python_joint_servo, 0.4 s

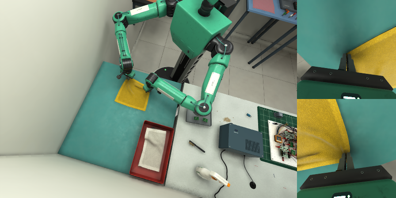R joints 74 28 -89 94 75 -87 43, 588 -103 26, -1 -4 -100, 39 -92 3, 4. L joints 71 33 -88 107 -103 86 160, 508 93 25, -7 -4 -100, 100 -7 -7, 4. Torso joints 631. Base. Camera 878 399 1020, -29 -23 -93, -79 61 10
right.servo_j([1.297, 0.494, -1.547, 1.636, 1.314, -1.523, 0.755])
right.gripper.move(0.004)
left.servo_j([1.246, 0.573, -1.535, 1.863, -1.797, 1.499, 2.795])
left.gripper.move(0.004)
torso.move(0.631)
base.move(0.000, 0.000, 0.000)

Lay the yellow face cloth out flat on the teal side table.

right.servo_j([1.293, 0.494, -1.548, 1.634, 1.312, -1.521, 0.753])
left.servo_j([1.242, 0.572, -1.537, 1.857, -1.798, 1.495, 2.791])
left.gripper.move(0.001)
